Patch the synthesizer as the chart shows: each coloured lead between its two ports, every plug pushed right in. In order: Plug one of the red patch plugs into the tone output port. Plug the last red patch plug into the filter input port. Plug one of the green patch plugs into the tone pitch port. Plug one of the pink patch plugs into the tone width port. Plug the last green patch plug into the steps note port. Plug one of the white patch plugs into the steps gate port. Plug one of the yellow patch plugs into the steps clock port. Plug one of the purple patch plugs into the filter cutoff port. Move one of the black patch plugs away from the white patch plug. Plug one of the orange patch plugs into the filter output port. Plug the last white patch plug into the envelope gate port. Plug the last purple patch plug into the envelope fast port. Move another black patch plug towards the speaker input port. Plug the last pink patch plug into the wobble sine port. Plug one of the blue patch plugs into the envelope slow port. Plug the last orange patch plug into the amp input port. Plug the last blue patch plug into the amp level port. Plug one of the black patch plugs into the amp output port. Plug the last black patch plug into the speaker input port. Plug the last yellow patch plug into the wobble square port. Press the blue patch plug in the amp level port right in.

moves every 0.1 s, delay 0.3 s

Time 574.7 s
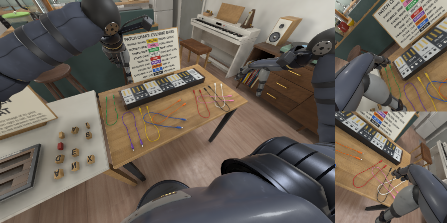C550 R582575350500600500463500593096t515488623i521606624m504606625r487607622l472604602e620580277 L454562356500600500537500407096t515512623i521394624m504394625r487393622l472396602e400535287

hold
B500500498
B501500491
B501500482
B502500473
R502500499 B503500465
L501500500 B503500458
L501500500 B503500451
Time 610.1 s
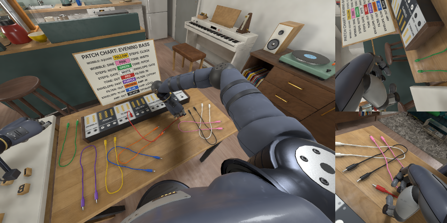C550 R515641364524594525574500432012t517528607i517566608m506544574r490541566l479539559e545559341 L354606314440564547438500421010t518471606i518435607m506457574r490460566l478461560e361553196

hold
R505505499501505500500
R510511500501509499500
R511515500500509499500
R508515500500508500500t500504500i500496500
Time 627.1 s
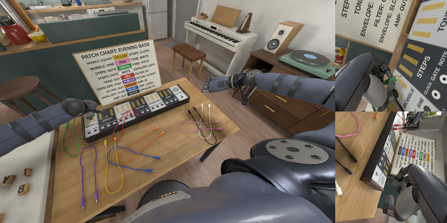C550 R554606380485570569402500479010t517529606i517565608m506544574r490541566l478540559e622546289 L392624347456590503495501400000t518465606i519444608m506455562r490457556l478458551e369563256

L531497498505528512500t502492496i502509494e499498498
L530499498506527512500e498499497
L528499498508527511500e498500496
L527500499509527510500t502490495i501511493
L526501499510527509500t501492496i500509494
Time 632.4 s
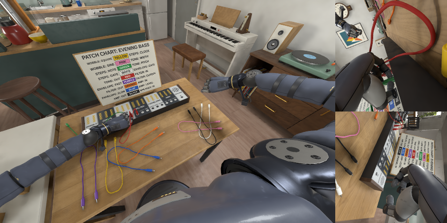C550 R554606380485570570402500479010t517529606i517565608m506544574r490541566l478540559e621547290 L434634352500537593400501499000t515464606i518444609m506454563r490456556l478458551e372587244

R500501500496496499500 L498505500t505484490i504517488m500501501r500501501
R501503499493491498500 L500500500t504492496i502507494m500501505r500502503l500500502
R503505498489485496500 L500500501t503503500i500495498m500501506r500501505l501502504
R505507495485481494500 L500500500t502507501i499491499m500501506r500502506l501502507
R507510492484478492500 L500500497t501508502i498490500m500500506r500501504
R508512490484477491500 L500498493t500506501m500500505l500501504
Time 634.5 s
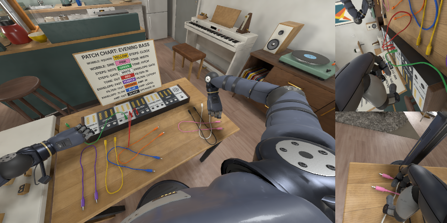C550 R571638355531595501504500400010t517529606i517565608m506544574r490540566l478540559e595568322 L391616316478553582403500474011t518471607i517435608m506456574r490459566l478461560e360552201

L451488480494491498500
R500500500500500500500 L452487481493490498500
L456488482493489497500
L468492487493489497500
L480495492495491497500
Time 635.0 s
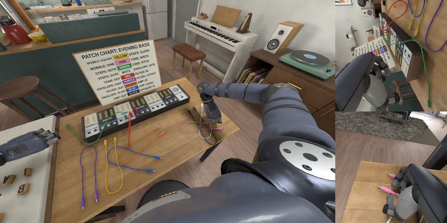C550 R573643354540591506516499401010t517529606i517565608m506544574r490540566l478540559e593568324 L363609304469563571409501460011t518471607i517435608m506456574r490459566l478461560e364552187

L491497497497495498500
hold
hold
L500500500
hold
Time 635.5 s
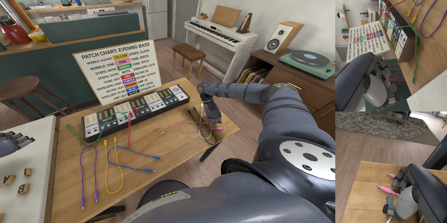C550 R573643354540592506516500401010t517529606i517565608m506544574r490540566l478540559e593568324 L350606298463571560415500447011t518471607i517435608m506456574r490459566l478461560e365552184

hold
hold
hold
R500499500
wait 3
R504505496500501500500
R507511493500502500500
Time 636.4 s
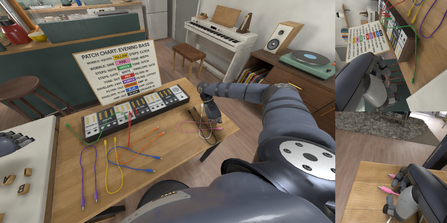C550 R573643354540592506516500401010t517529606i517565608m506544574r490540566l478540559e593568324 L350606298463571560415500447011t518471607i517435608m506456574r490459566l478461560e365552184

R507515492500502499500
R506516494t501504500i501496500
R503514497500501500500t501505500i501495500
R501510498i500495500
R500505499t500502500i500495500
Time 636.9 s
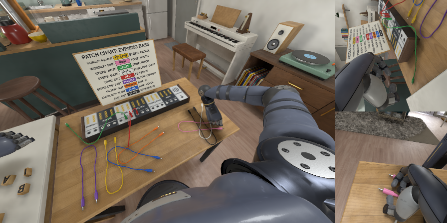C550 R575649351541591505514500401009t517530606i518565608m506544574r490540566l478540559e594570323 L350606298463571560415500447011t518471607i517435608m506456574r490459566l478461560e365552184

R500503500i500495500
Rt499501500i500495500
Rt499498500i500499500
Rt500505497i501495497m500500499r500500499l501500499
Rt501512494i503489493m501500497r500500497l501500497
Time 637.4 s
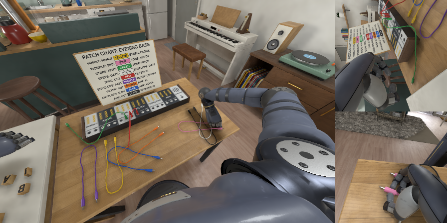C550 R576651350541591505513499401002t518534606i518558608m506544574r490540566l478540559e594570323 L350606298463571560415500447011t518471607i517435608m506456574r490459566l478461560e365552185

R500499501t501517491i503485491
R501494500t501515492m500500497r500500497
R501486500m500500497r500500497l501500498
R500480500t502510495i500490495m500500497l501501498
R499481500t502506497i501493497m500500497r500500497l500500498
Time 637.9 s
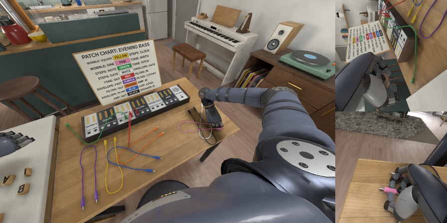C550 R576650350541591505513499401000t517536605i520556607m507544571r490540563l479540557e594570322 L350606298463571560415500447011t518471607i517435608m506456574r490459566l478461560e365552184

R500485500m500500497l500500498
R500491500t501507497m500500497r500501497l500500498
Rm500500497l500501498
hold
Rm500501498r499501498l500501498
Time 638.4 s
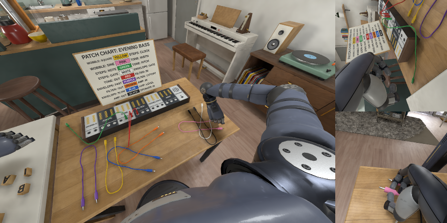C550 R576642350541591505513500401000t518535606i519556607m506544566r490540559l479540553e597567321 L350606298463571560415500447011t518471607i517435608m506456574r490459566l478461560e365552184

hold
R500499500501500501500
R499496499503500505500
R498491499506501510500
R495486498509502516500
R491483498512503522500t502508496r500501500
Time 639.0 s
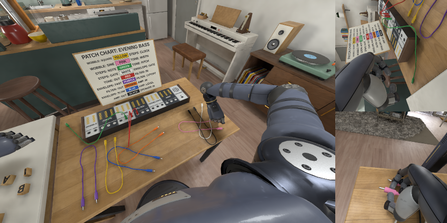C550 R575641350538592507513502401000t518535606i520556607m506545563r490542556l478541551e599566320 L350606298463571560415500447011t518471607i517435608m506456574r490459566l478461560e365552184

R487483497514504525500t502510495i501491495
R482484496514504526500t502512494i501489494
R475484495514504527500t502514493i502488493
R469483495514504528500t502515491i503486492
R462483494513504528500t502517490i503485490
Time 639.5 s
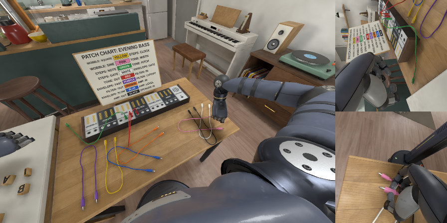C550 R568633350500596528501528404000t518536606i519556607m506545563r490543556l478541551e613557306 L350606298463571560415500447011t518471607i517435608m506456574r490459566l478461560e365552184

R456484493512504528500
R451486493510504527500t502518490i503483490
R447487493508504526500
R445488493506504525500
R445489493504504524500
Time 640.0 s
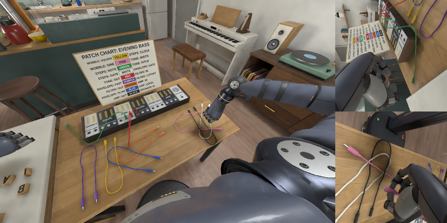C550 R544623348459576551474544414000t519536606i519556608m506545563r490543556l478541551e620551293 L350606298463571560415500447011t518471607i517435608m506456574r490459566l478461560e365552184

R444491493502504523500
R443493493501504521500
R443494493500505520500
R443495493499506519500e480519528
R442497494497506518500
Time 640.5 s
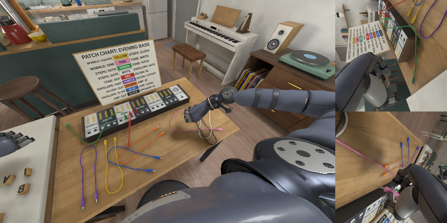C550 R513616345437549560450534420000t519536606i519556608m506545563r490543556l478541551e617555299 L350606298463571560415500447011t518471607i517435608m506456574r490459566l478461560e365552184

R442497495497507516500
R442499494496509515500
R440498495495509514500t501518489i503482488
R440501496494510512500
R441503496494512510500
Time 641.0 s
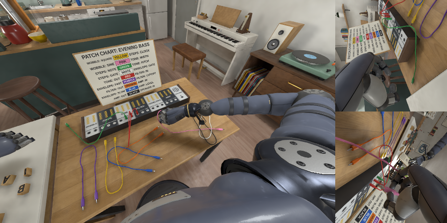C550 R481613342433530568432511428000t519536606i519556608m506545563r490543556l478541551e603566316 L350606298463571560415500447011t518471607i517435608m506456574r490459566l478461560e365552184

R441505497494515507500
R441507499494517504500
R443510501495520501500
R445514502495523498500e417518508
R450518505495523494500
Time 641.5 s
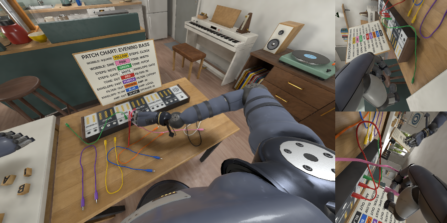C550 R450615342447528580416491447000t518536606i519556608m506545563r490543556l478541551e570575334 L350606298463571560415500447011t518471607i517435608m506456574r490459566l478461560e365552184

R458521508497521491500
R471520508498515492500
R482515507499508495500
R492508504500504498500
R498503501t502517490i504483489r500501499
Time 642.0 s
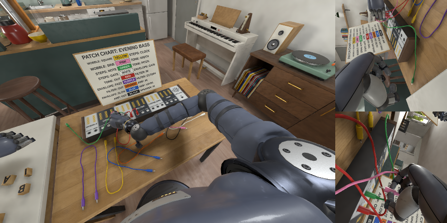C550 R428625347484538591401498483000t518536606i519556608m506545563r490543556l478541551e533584333 L350607298463571560415500447011t518471607i517435608m506456574r490459566l478461560e365552184

Rt501512494i502487493m500501499l500501500
Rt501508496i502491495
hold
Rt501509495
hold
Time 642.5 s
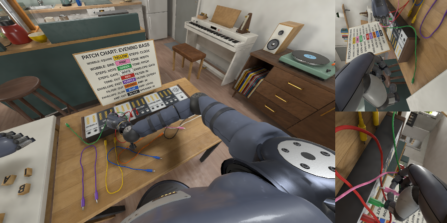C550 R426627348488538592401500487000t518536607i520556608m506545562r490543556l478542551e529585332 L350606298463571560415500447011t518471607i517435608m506456574r490459566l478461560e365552184

hold
R499496498
R499492496
R498486494501499500500
R498482493e496489504
R499479494
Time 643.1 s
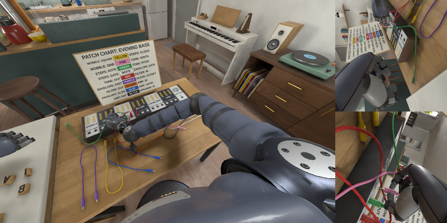C550 R426626347488538592401500487000t518535607i519556608m506546562r490543556l478542551e528585332 L350606298463571560415500447011t518471607i517435608m506456574r490459566l478461560e365552184

R499479496
R499483498
R500489499
R500494500
hold
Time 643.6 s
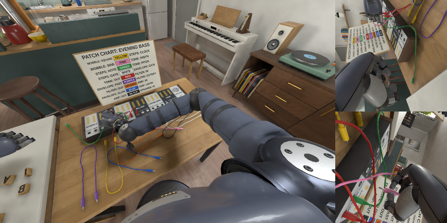C550 R425616344487537592401500486000t518535607i519556608m506546562r490543556l478542551e527579334 L350606298463571560415500447011t518471607i517435608m506456574r490459566l478461560e365552184

hold
hold
R500505502
R501510504
R501516505
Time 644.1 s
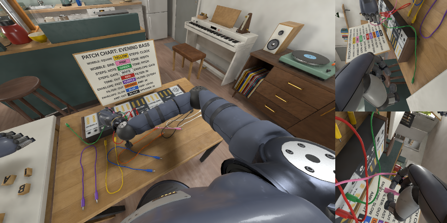C550 R425614344487537592401500486000t518535607i519556608m506546562r490543556l478542551e527579334 L350606298463571560415500447011t518471607i517435608m506456574r490459566l478461560e365552184

R500520506
R500521506e500507497
R500518505
R501513503
R501508502
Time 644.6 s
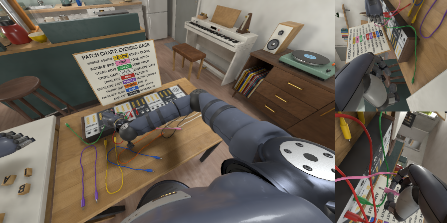C550 R425622347487537592401500486000t518535607i519556608m506546562r490543556l478542551e528583333 L350606298463571560415500447011t518471607i517435608m506456574r490459566l478461560e365552184

hold
hold
hold
R500502500
R500505500500501500500
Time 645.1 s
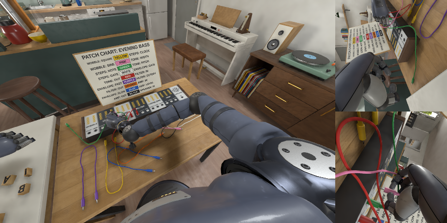C550 R425627348487537592401500486000t518535607i519556608m506546562r490543556l478542551e528584332 L350606298463571560415500447011t518471607i517435608m506456574r490459566l478461560e365552184

R500505500
R500504500
R500505500
R500505500
R500503500
hold
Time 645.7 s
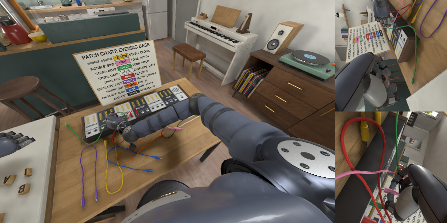C550 R425629348488537592401500487000t518535607i519556608m506546562r490543556l478542551e528586331 L350606298463571560415500447011t518471607i517435608m506456574r490459566l478461560e365552184

hold
R501503500t502512493i502488493m500499501
R502505500t502514492i502487492
R503508501t502516491i503485491
R504510501t503517490i504484489
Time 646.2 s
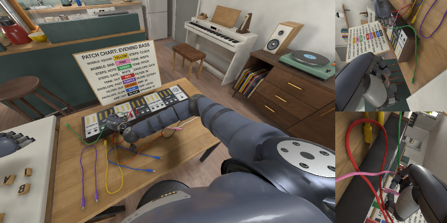C550 R425630348488537592401500487000t517535606i519556608m506546562r490543556l478542551e528587331 L350606298463571560415500447011t518471607i517435608m506456574r490459566l478461560e365552184

R504511500t504519489i504482488
R504511500
R505510501
R505510502499500499500t504518489
R504511503
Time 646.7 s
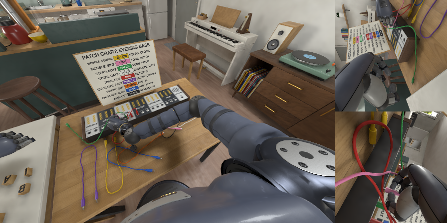C550 R425632348487537592401499486000t516536606i518556608m506545563r490543556l478542551e528588331 L350606298463571560415500447011t518471607i517435608m506456574r490459566l478461560e365552185

R503512503
R502509502
R502509501
R502510501
R503510501
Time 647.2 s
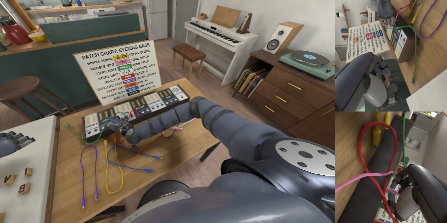C550 R426633349487537592401499486000t516536606i518556608m506545563r490543556l478542551e529589331 L350606298463571560415500447011t518471607i517435608m506456574r490459566l478461560e365552185

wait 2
R501505500t504516491i504484489r500499501l501499501e498498501 L500501502499503504500
R499501500t503507497i502493494m500499505r500498504 L500502503499508509500
R499500500t502497500i500504498m500501507r500498507l501498504 L500503505498513515500
R500500499t501493501i499509500m500499510r500498508l501498505 L499503506497517520500
R500500497t501492501i498509501 L499504508496519521500
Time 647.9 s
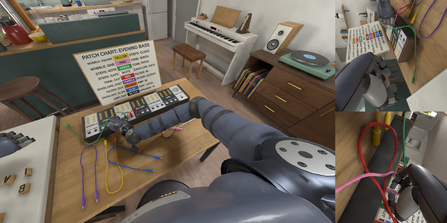C550 R426633348487537592401500486000t516536606i518556608m506545563r490543556l478542551e528588331 L350606298462570561414496450011t518471607i517435608m506456574r490459566l478461560e364552185

R501498493t501493501i499508501r500499503 L499506509495520522500
R503495484i499505500r500500502l500500502 L499507511495520522500
R508491479t500498500 L498507512495520521500
R519485482499501500500t500500499i500501500l500500502 L498508514494521520500
R530480491498502500500t500502499i500499500l500500502e522491509 L498509515493521520500
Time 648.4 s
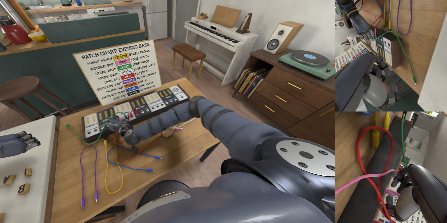C550 R426632345487538592401500486013t518527607i517567608m507543574r490540565l479539556e528588330 L350608303460559570410459482011t518471607i517435608m506456574r490459566l478461560e362551193

R541480504497503499500t500502500i500497500e532485512 L498509517493521520500
R549482515496504499500e544482512 L497510518493521520500
R552483521496504500500e551481509 L497511519492521520500
R552485523496504500500i500499500e554480505 L497511519491521519500e498492534
R552487524497504499500e554479500 L497511520491521519500
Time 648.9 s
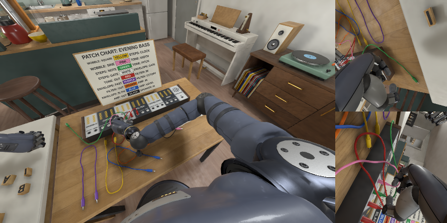C550 R441624341490541591401500489012t518528606i517567608m507543574r490540566l479539559e543583335 L349613311469553579434428522011t518471607i517435608m506456574r490459566l478461560e359548208

R551488524497504499500e556478496 L496512520490521519500
R551488524497503500500e555477490 L497513520489521518500
R551488525497503500500e555477485 L496513521489521518500
R550490525497503500500e552477481 L496513522488521518500
R550490526497503500500 L496514521487521518500
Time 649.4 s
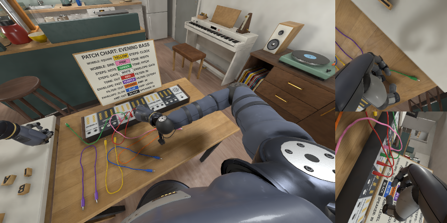C550 R470616353496547588400500496011t518529607i517565608m507543574r490540566l479539559e574571334 L347620322482558579479419554011t518471607i517435608m506456574r490459566l478461560e359545228

R550490526497503500500 L496513521487520517500
R550491526497503500500 L497514520486519517500
R551491526496503500500 L497514520485519517500
R551492526496503500500 L497514519484519517500
R550492526497503500500 L497514518483518517500e520515535
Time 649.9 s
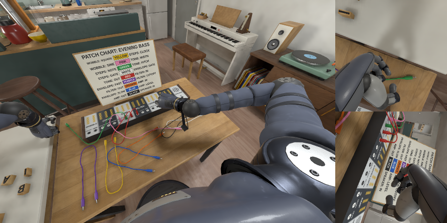C550 R498611367501552585400500501011t518529607i517565608m507543574r490540566l479539559e601560319 L345628334491572569530436570011t518471607i517435608m506456574r490459566l478461560e365546249

R550493526496504500500 L497515517483516518500e522519535
R548494526495505500500 L498516515482514517500e525523534
R545496525495505500500 L498517513482511515500e528525532
R535498520495504500500 L499516509486506512500
R524500513495504500500 L500513507491502508500
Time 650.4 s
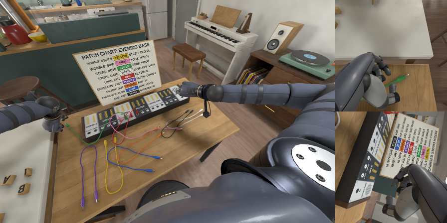C550 R527606381506559581400500508011t518529607i517565608m507543574r490540566l479539559e615552303 L343636343485587547570475567011t518471607i517435608m506456574r490459566l478461560e377554269

R512500506 L500507503496500504500
L499503500
L499500499
R499499499
L499501500
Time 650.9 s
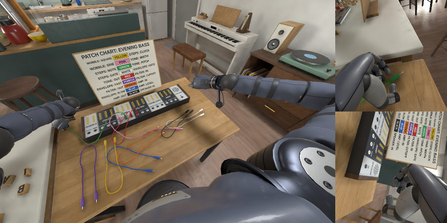C550 R541606388511564576401500514011t518529607i517565608m507543574r490540566l479539559e617551299 L342643346474592531577500564011t518471607i517435608m506456574r490459566l478461560e386562278

L495505499
L492510498
L491514498
L493516499500499500500t500496500i501504500
L496514499i501505500
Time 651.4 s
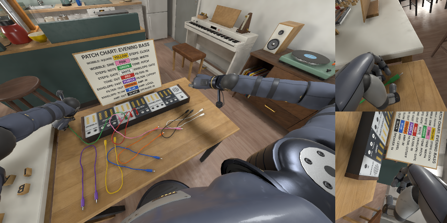C550 R540606388511564576401500514011t518529607i517565608m507543574r490540566l479539559e617551300 L341644346474591531577500564011t518471607i517435608m506456574r490459566l478461560e387564278

L499510499t500496500i501505500
L500505500i500505500
Li500505500
L500504499500500500500t499498500i500505500
Lt500499498i501502498
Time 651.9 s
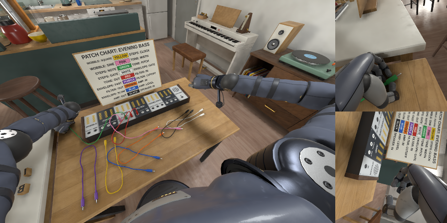C550 R540606388511564576401500514011t518529607i517565608m507543574r490540566l479539559e617551300 L338651346474591531576500564004t518467606i519440608m506456574r490459566l478461560e390570279

Lt501491495i502508495m500500497r500500498l501500498
L500503500t501485491i503513491r500500497
L500499500t501484492i502514492m500500497l501500497
L500495500t502484492i503515491m500500497r500500497
L500486499t502486493i503514492m500500497r500500497l501500498
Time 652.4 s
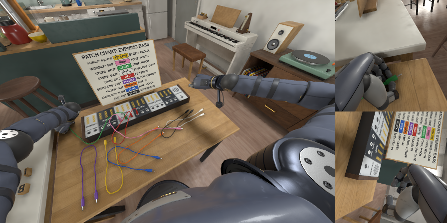C550 R540606388511564576401500514011t518529607i517565608m507543574r490540566l479539559e617551300 L338651346474591531576500564000t518465605i519444606m506456573r490459565l479461559e390570279

L500479499t501490496i501511495m500500497l500500498
L500479500t501494498i501507497m500500497r500500497l500500498
L500485500m500500497l500500498
L500492500m500500497r500499497l500499498
Lm500500497l500499498
